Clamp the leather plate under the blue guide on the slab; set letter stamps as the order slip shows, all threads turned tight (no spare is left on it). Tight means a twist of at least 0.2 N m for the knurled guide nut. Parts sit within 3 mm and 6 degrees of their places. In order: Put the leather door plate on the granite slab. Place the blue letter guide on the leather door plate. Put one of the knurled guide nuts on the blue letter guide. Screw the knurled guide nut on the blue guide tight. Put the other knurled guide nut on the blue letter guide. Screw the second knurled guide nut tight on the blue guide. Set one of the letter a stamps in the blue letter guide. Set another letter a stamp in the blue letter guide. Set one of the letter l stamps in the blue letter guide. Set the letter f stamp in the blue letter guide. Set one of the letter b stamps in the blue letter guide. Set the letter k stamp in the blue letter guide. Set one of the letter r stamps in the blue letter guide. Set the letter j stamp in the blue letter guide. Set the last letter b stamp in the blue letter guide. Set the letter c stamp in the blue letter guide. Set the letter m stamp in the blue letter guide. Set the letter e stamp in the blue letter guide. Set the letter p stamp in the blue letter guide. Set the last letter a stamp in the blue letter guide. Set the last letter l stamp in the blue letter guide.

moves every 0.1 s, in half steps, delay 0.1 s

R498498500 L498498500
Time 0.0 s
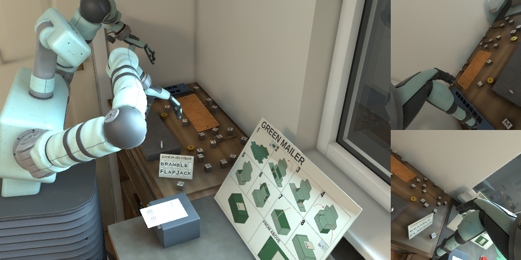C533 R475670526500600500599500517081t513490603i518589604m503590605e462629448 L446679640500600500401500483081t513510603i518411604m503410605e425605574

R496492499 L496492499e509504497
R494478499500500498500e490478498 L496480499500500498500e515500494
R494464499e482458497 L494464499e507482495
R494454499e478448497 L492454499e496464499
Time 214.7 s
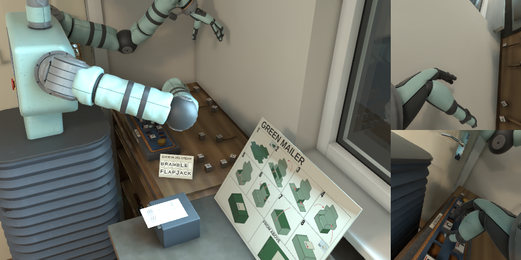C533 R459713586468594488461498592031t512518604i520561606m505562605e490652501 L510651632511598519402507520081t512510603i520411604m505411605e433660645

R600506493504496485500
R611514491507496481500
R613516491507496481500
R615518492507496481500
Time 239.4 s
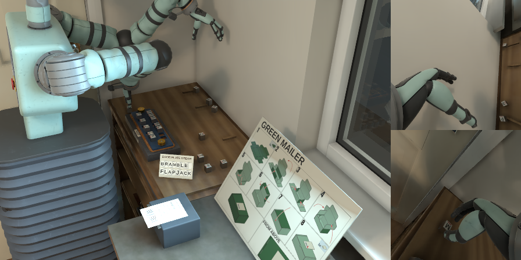C533 R433722636500600500479500598030t512518605i520561606m506560605e471637561 L510651632511598518402507520081t512510603i520411604m505411605e433660645

hold
R497514495500500502500t500506500i500494500m500495500
R497528495
R498518498t500506500i500494500m500495500
R498504498t500505500i500494500m500495500
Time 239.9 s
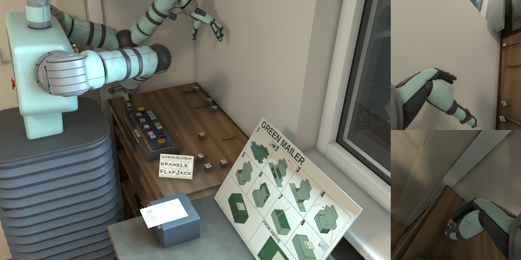C533 R432726636499600500479500598021t513523605i520556606m506556605e470640561 L510652633511598518402507520081t512510603i520411604m505411605e433660645

Rt500504500i500494500m500495500
Rt500500499i500497500m500495500
Rt501506498i499497499m499498499
Rt501513496i499494497m499496497
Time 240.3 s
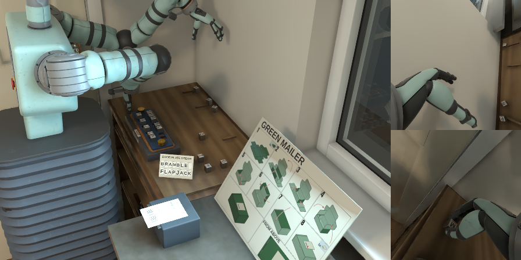C533 R432726636500600500479500598016t512523605i520552606m506552606e470641561 L510651633511598518402507520081t512510603i520411604m505411605e433660645

Rt502519494i499492497m499494497
Rm500494497
Rt502516495
Rm500493497e506520489
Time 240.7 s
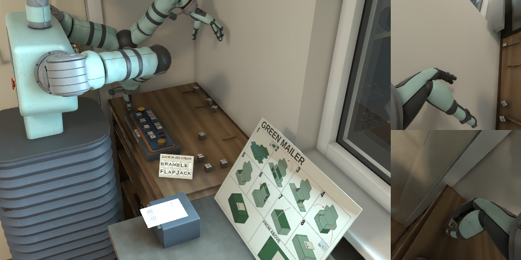C533 R433726636500600500479500598014t513526604i520552605m505553605e470641561 L510652633511598518402507520081t512510603i520411604m505411605e433660645

Re510548473
Re510564465
Re504572464
Re497570467
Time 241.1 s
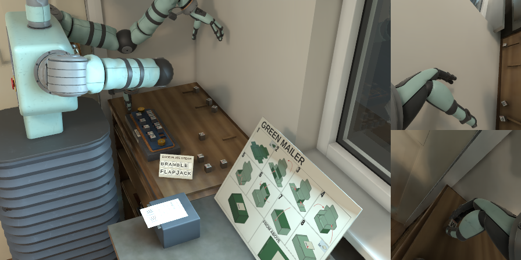C533 R433726636500600500479500598014t513526604i521552605m506553605e472649556 L510652633511598518402507520081t512510603i520411604m505411605e433660645

hold
hold
R499478496
R501458492500494500500
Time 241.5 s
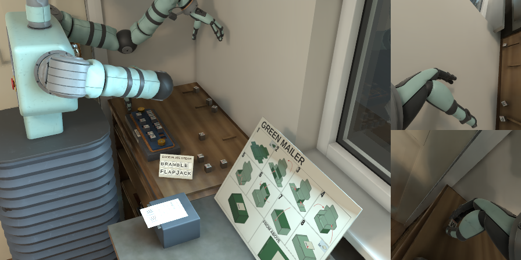C533 R432726636500600500479500598014t513526604i521552605m506553605e471658552 L510651632511598518402507520081t512510603i520411604m505411605e433660645

R511452480500476500500e528460486
R522450463500456500500e540448476
R532444448500440500500e544444464
R540444441500432500500e537466455
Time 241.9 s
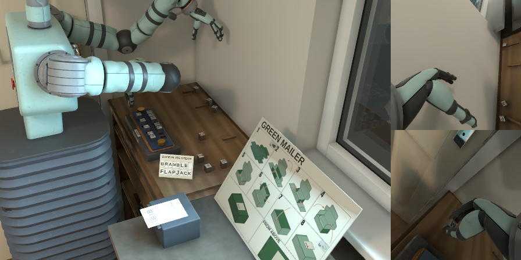C533 R436716630500600500457501590014t513526604i521552605m506553605e477650549 L510652633511598518402507520081t512510603i520411604m505411605e433660645

R542458440500426502500
R540476437498424502500
R540488437500424502500
R540494437500424502500
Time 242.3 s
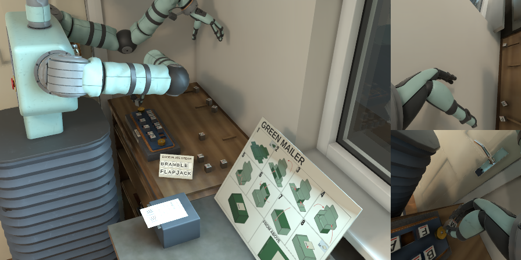C533 R446708617501600500416501554014t513526604i521552605m506553605e484647539 L510652632511598518402507520081t512510603i520411604m505411605e433660645

R540496439498424500500
R542498440498426500500
R540498439498426500500
R538498441498428500500
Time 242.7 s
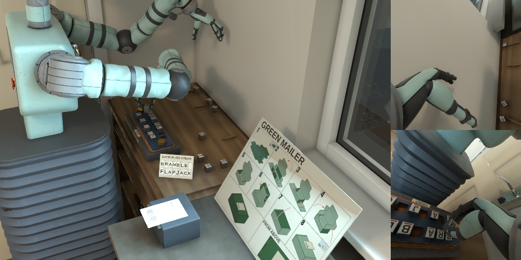C533 R455708604500600500400500501014t513526604i521552605m506553605e485649536 L510651632511598518402507520081t512510603i520411604m505411605e433660645

R532502452498442500500
R524512465498458500500
R511524480498476498500
R504532490
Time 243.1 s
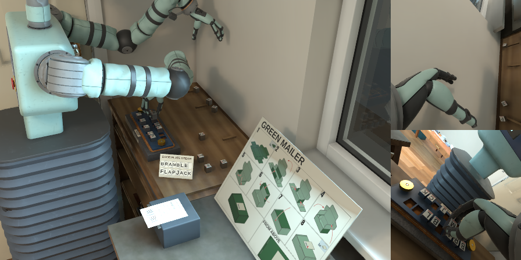C533 R462710595500600500407500463014t513526604i521552605m506553605e485649537 L510651632511598518402507520081t512510603i520411604m505411605e433660645

R499522496500498500500
hold
hold
R498498498
hold
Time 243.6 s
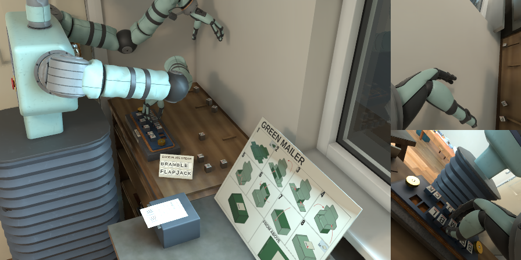C533 R462714595500600500408500461014t513526604i521552605m506553605e483651537 L510651632511598518402507520081t512510603i520411604m505411605e433660645

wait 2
R498498500
R498504500498504500500
R500508500498506500500
R500508500
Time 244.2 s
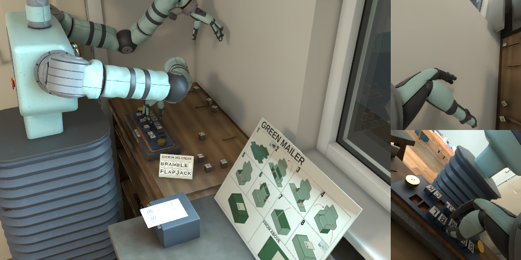C533 R462716595500600499407500463014t513526604i521552605m506553605e483652538 L510651632511598518402507520081t512510603i520411604m505411605e433660645

R500508500500502500500t503516495i498491497
R498508500
hold
hold
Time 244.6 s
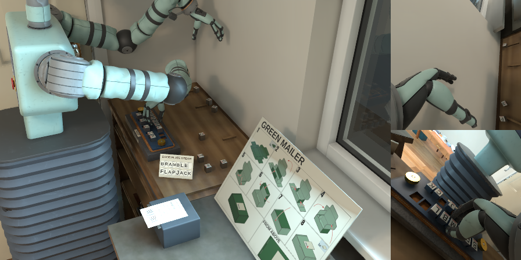C533 R462718595500600499407499464014t513526604i520552605m506553605e482654538 L510651632511598518402507520081t512510603i520411604m505411605e433660645

hold
Rt501510497i499495498m499496498
Rt500502500i500499500m500499500
Rt500499500i500501500m500501500
Rt500499500i500501500m500502500
Rt500498500i500502500m500502500
Rt500498500i500503500m500503500
R498498498t500494500i500507500m500505500
Rt500495500m500505500
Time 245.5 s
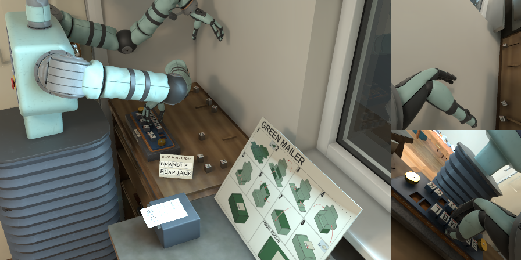C533 R462718595500600499407499464020t513523605i520555606m506555605e482654538 L510652632511598518402507520081t512510603i520411604m505411605e433660645

Ri500504500
hold
hold
hold
R498490498e503490505
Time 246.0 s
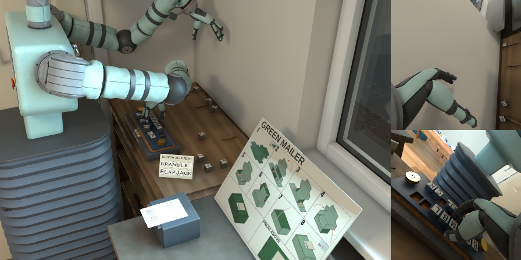C533 R462718595500600499407499464030t513518605i520561606m506560605e482654538 L510651632511598518402507520081t512510603i520411604m505411605e433660645

R500474498
R505466495500508500500
R514474486500524500500
R528486476500542500500
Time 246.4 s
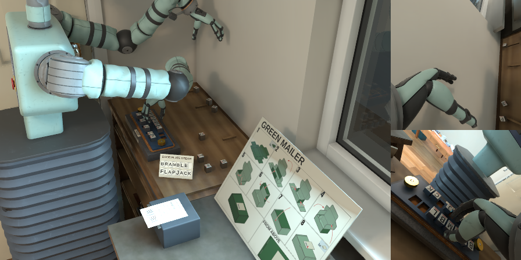C533 R463714595500600499406499466030t513518605i520561606m506560605e484650537 L510651632511598518402507520081t512510603i520411604m505411605e433660645

R540494466500558502500
R547498459500568500500
R549498459502572500500
R549500459502574500500e511496407
